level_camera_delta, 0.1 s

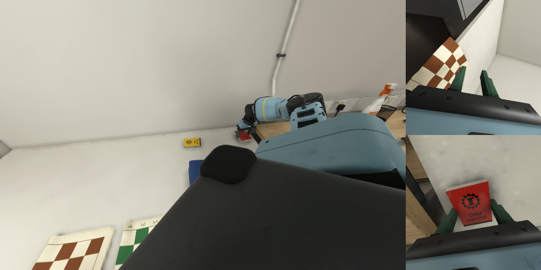R 263 550 702, -6 98 18, -96 -1 -29, 73. L -398 440 -34, -72 50 47, -41 -87 29, 34. Base. Head -55 38. Camera 1421, 0 62 79, 100 0 0

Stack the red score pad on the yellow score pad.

R490477496500495501491 L500500500500500500500 B500500500 E501500
